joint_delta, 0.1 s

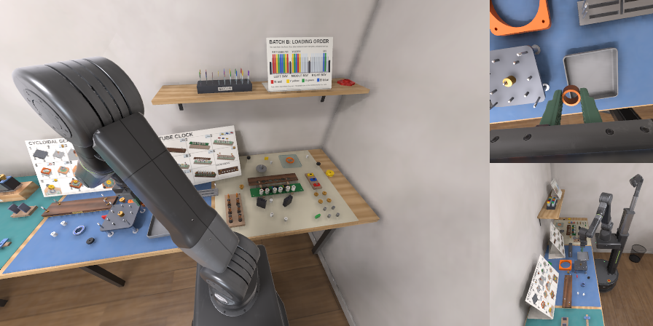R joints -56 35 93 0 53 59, 373 346 151, 0 0 -100, -5 -100 0, 25. Torso joints 495. Base. Head -9 41. Camera -86 -11 723, 74 -11 -66, -15 -99 0

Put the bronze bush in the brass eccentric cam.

R475540435502521514475 B500500500
